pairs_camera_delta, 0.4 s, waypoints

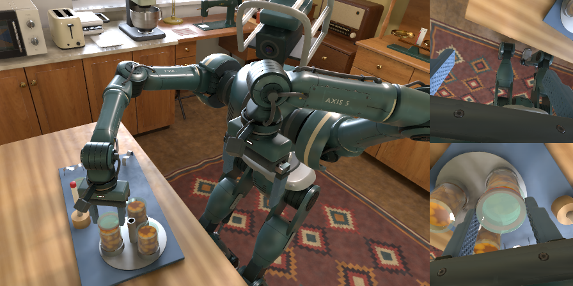R -275 198 869, -7 81 58, -100 -9 -1, 57. L 68 76 647, -7 81 58, -68 -47 56, 110. Base. Camera 818, 7 -81 -58

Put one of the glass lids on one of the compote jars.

R: position x=-4 y=+14 z=+11 rotation rx=+0.0 ry=-0.4 rz=-0.4 grip=-6 | base forward=+0 left=+0 turn_left=+0.0
